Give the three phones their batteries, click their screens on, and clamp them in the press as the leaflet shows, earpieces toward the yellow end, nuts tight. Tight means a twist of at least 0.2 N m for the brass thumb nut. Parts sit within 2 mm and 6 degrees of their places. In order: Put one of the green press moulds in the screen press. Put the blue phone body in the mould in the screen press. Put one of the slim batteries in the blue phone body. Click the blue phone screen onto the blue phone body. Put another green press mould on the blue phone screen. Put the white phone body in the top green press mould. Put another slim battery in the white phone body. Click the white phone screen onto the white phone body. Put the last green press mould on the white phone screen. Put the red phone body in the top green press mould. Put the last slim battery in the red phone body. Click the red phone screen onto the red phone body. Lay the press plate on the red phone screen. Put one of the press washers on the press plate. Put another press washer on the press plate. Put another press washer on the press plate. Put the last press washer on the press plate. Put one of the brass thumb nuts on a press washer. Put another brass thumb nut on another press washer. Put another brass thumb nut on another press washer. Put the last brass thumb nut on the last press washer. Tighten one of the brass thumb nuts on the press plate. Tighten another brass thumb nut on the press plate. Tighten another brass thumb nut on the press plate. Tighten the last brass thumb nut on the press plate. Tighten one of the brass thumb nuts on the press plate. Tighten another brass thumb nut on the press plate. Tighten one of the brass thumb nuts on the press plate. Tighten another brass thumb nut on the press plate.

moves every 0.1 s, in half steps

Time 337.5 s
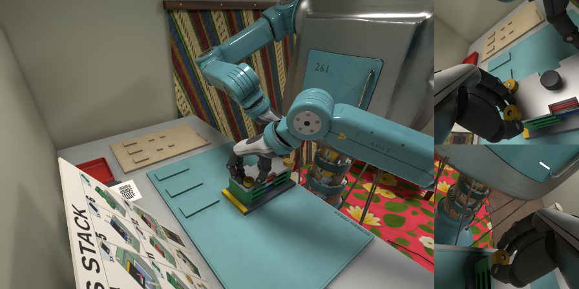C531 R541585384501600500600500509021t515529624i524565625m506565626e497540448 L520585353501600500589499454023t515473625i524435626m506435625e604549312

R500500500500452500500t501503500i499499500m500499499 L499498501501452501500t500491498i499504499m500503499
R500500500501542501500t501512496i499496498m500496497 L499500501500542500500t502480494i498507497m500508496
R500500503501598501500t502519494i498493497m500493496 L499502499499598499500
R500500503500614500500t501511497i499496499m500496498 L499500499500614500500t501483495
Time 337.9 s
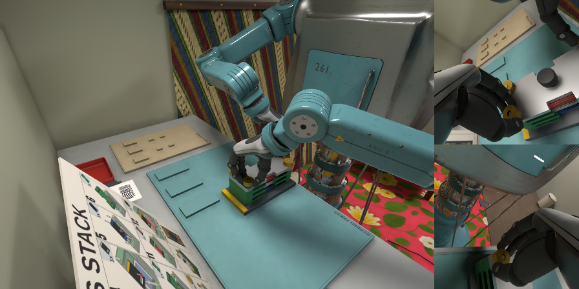C531 R541585384499600500598501478018t514532623i524564624m506565625e497541451 L520585353501600499571499430018t517470624i523437625m506436625e602547311

R501498501500616500500t502513496i499494499m500494498 L499498499501616501500t499484495
R503498500499616499500t503516495i499493498m499492497 L497498500503618500500
R503498500499616499500t501509498i499496499m500495499 L496498502501618499500t499491498i500504499m500504499
R503498500499616499500t500501500i500500499m500499500 L496498502500618500500t500499500i500501500m500501500
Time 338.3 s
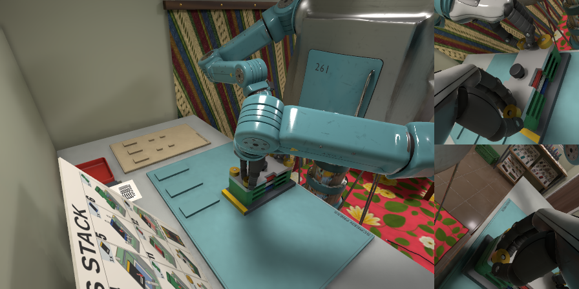C531 R541585384500600501548501413018t514531624i523565625m506565625e498545468 L520585352500600500495500400019t518470624i524436625m506436625e586539316

R501498499499582499500t500499500i500501500m500501500 L497498503500584500500t500501500i500499500m500499500
R501498499499496499500t500499500i500502500m500502500 L499498501500496500500t499501500i499499500m500498500
R500500500500420500500t501499499i500502500 L500500500500422500500t499502500i500498500m500497500
R499500499500390500500t500499500 L503500500500390500500i500499500m500498500
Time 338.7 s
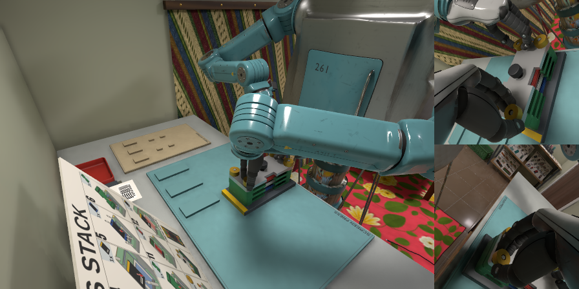C531 R541585384500600501560501420023t514529624i524567625m506567625e498545468 L519585352500600499509499400024t517473625i523434625m506434625e584539317

R499498499499384499500e481470437 L501500501500384500500
R499498499499384499500i500499500 L501498501501384501500
R499498499499384499500t501501501i500500501m500498500 L503500503501386501500t498496500i500501501m500502501e570546491
R500500497500384500500t501502501i500498501m500500501 L501500501501386501500t498494499i500501500m500501500e553556516
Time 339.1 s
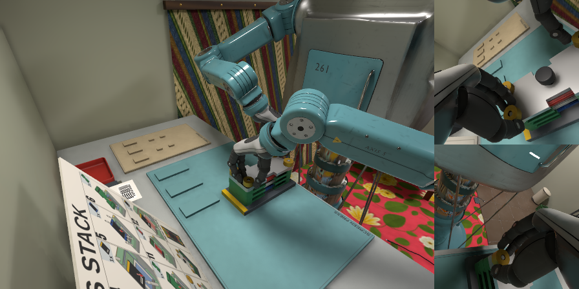C531 R541585384500600499600500492023t514529624i524567625m506567625e496540453 L520585353501600499580499440023t516472625i523434626m506434625e601547311

R500500500500394500500t501502500i500497500m500501500 L499500501501394501500t498499500m500501500
R500500500501468501500t501504499i500499499m500498499 L499498501501468501500t500496499i500502499m500502499
R501500501501556501500t501514495i499495498m500493497 L499500501500556500500t502486496i499506498m500507498
R500500503501604501500t502522492i499491497m500489496 L499502499499604499500t502480494i499509498m499509497
